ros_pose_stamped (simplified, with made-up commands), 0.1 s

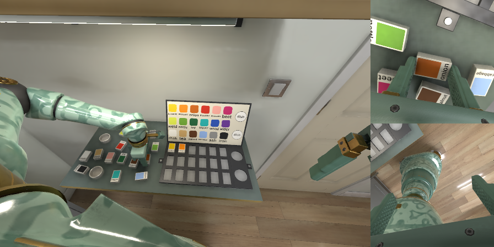R 294 -186 346, 0 0 -100, 0 -100 0, 110. L 330 319 21, -1 0 -100, -90 -44 1, 47. Base. Head 24 46. Camera 112 33 567, 63 28 -72, 41 -91 0
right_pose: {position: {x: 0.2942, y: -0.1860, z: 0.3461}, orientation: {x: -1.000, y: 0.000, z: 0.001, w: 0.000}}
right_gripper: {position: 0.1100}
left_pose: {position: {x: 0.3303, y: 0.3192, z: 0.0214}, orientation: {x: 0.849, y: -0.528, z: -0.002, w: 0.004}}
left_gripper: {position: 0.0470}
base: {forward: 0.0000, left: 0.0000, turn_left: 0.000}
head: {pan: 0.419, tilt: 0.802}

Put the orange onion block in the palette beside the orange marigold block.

right_pose: {position: {x: 0.2943, y: -0.1860, z: 0.3461}, orientation: {x: -1.000, y: 0.000, z: 0.001, w: 0.000}}
left_pose: {position: {x: 0.3297, y: 0.3195, z: 0.0252}, orientation: {x: 0.849, y: -0.528, z: -0.001, w: 0.003}}
left_gripper: {position: 0.0370}
base: {forward: 0.0001, left: 0.0001, turn_left: 0.000}
head: {pan: 0.417, tilt: 0.802}
